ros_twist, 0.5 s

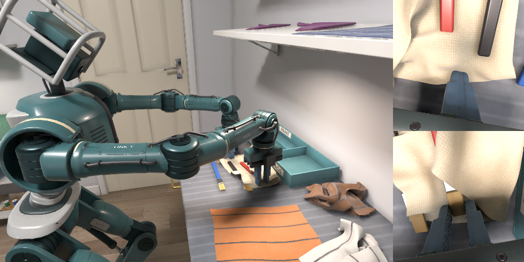R 616 -107 16, 1 2 -100, 98 20 1, 19. L 564 86 14, 1 0 -100, -100 -1 -1, 0. Base. Camera 345 -774 498, 9 92 -39, 99 -13 -7

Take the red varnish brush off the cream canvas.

right_twist: {linear: {x: -0.002, y: 0.000, z: 0.001}, angular: {x: 0.00, y: 0.00, z: 0.00}}
right_gripper: {position: 0.010}
left_twist: {linear: {x: 0.000, y: 0.000, z: 0.000}, angular: {x: 0.00, y: 0.00, z: 0.00}}
left_gripper: {position: 0.000}
cmd_vel: {linear: {x: 0.000, y: 0.000}, angular: {z: 0.000}}
